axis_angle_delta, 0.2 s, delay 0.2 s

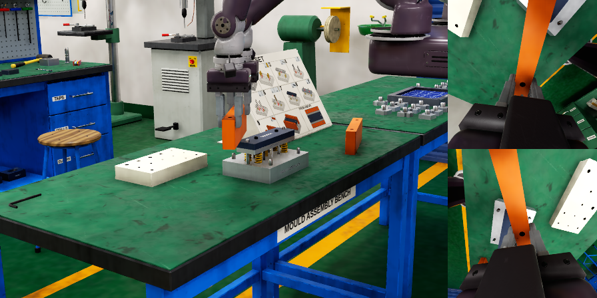R 482 161 180, 0 0 -100, 90 44 0, 30. L 415 297 180, 0 0 -100, -90 -44 0, 30. Base. Camera -439 1491 487, 57 -78 -25, -81 -59 -2

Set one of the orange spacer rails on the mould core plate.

right position: 0.4 0.0 0.6; rotation: 0.85 -0.35 0.39 0.3; gripper: 0.0
left position: 0.3 0.0 0.5; rotation: 0.79 -0.39 0.47 0.3; gripper: 2.0
base: 0.1 0.0 0.0
